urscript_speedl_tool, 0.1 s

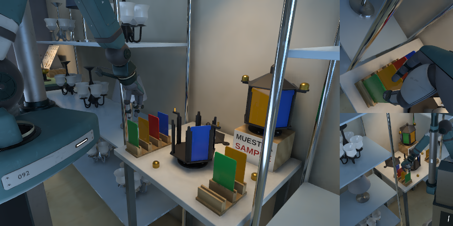R -137 264 763, -8 98 -16, 46 18 87, 12, tips 15 28 124, 15 65 125, 7 44 74. Base. Camera 427, 0 32 95, 100 0 0

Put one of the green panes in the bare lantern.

speedl(in_tool([0.011, 0.001, 0.103, 0.00, 0.00, 0.00]), a=5)
rq_move(224)
set_thumb([0.000, 0.000, 0.000])
set_index([0.000, 0.000, 0.000])
set_middle([0.000, 0.000, 0.000])
set_base([0.000, 0.000, 0.00])
